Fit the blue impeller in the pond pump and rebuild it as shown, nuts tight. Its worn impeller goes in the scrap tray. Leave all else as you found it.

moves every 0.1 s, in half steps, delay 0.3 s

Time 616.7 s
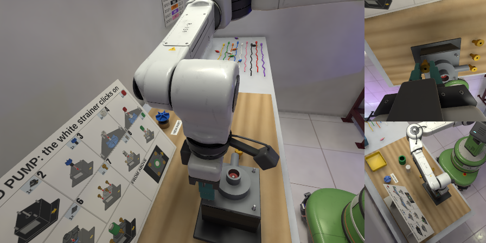C539 R510589301500600500529500596024e533512380

R499514610
R501524611
R501534609e562520569
R501542604
R500552596
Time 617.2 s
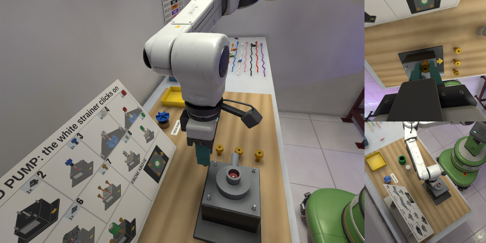C539 R510588324500600500529500596024e546511399

R499564587
R499578568
R500582547
R500566523
R502544507
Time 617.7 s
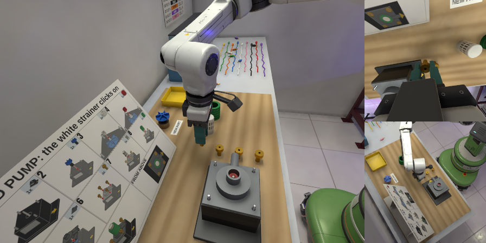C539 R510600348500600500529500596024e558516410

R502526501
R500514500
R498506499
hold
hold
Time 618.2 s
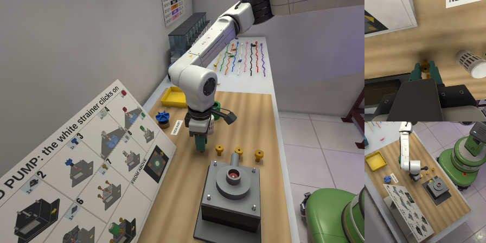C539 R510616354500600500529500596024e561525411

R501502498500500500515
hold
hold
hold
hold
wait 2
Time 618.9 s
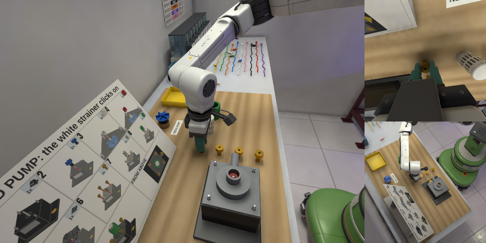C539 R510616354500600500529500596028e561525410

hold
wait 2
R500480500
R501458498500500500509
R503432491
R508416477
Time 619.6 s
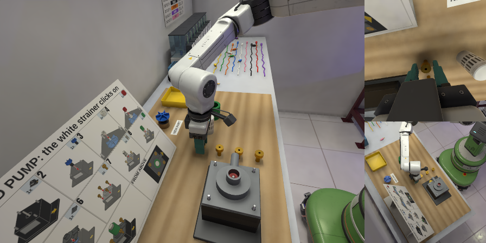C539 R510615354500600500529500596039e561524411

R514412456e487458495
R520418437e474462482
R524430421e463466472
R528438415
R530448409
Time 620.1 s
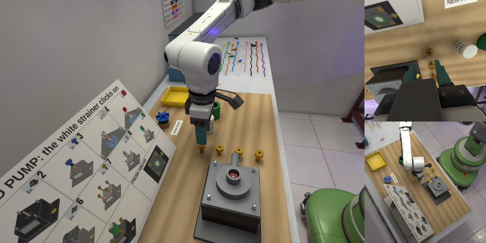C539 R512597347500600500529500596048e560515411

R532458405
R531468403
R531478403
R527494418
R520510439
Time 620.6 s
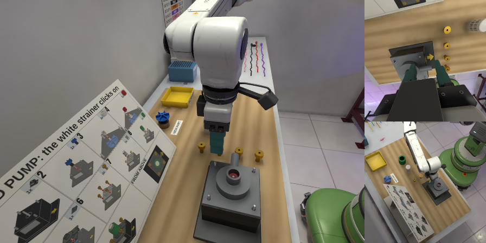C539 R520582322500600500529500596048e546507398

R511518468
R504518489
R501512498
hold
hold
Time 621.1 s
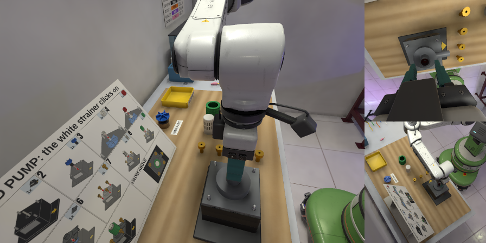C539 R525584308500600500529500596048e538508388

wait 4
R500518500
R499536502
R500542500
R500536500
R502522501
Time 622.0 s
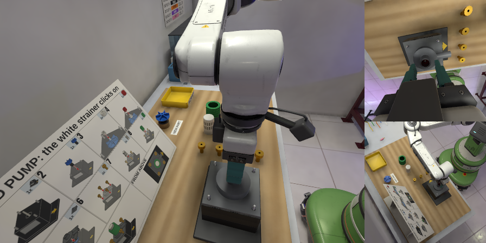C539 R525587308500600500529500596048e538511387

hold
hold
R500498500500500500470
hold
hold
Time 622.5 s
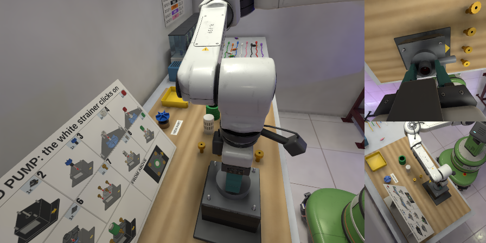C539 R525594308500600500529500596048e538514387

hold
hold
hold
hold
hold
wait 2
